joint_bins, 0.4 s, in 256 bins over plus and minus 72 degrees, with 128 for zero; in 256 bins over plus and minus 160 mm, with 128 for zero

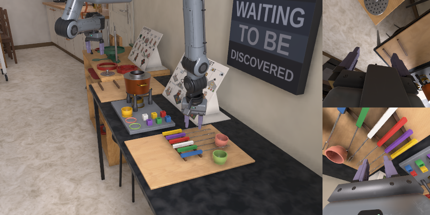R joints -14 87 -67 96 1 2 47, 133 -525 78, 17 17 -97, -68 73 1, 43. L joints -35 -11 33 130 64 -101 -66, 100 430 196, 0 0 -100, 50 -87 0, 94. Torso joints 583. Base. Camera -572 -1331 633, 51 76 -41, 83 -56 1

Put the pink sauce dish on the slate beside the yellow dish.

133 128 131 121 116 137 106 184 128 128 128 128 128 128 128 255 128 128 128 128
